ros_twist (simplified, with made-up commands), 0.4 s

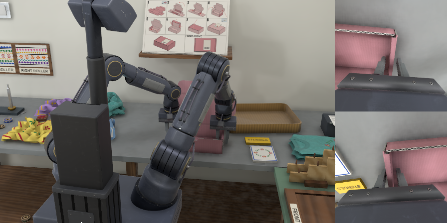R 481 -346 29, 16 0 -99, -6 100 -1, 27. L 470 -122 46, 15 1 -99, -5 100 0, 30. Base. Camera -1016 -443 801, 90 21 -39, 22 -98 -1

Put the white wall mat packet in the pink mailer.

right_twist: {linear: {x: -0.001, y: -0.003, z: 0.172}, angular: {x: 0.00, y: 0.00, z: 0.00}}
right_gripper: {position: 0.030}
left_twist: {linear: {x: -0.001, y: 0.002, z: 0.164}, angular: {x: 0.00, y: 0.00, z: 0.00}}
left_gripper: {position: 0.030}
cmd_vel: {linear: {x: 0.000, y: 0.000}, angular: {z: 0.000}}
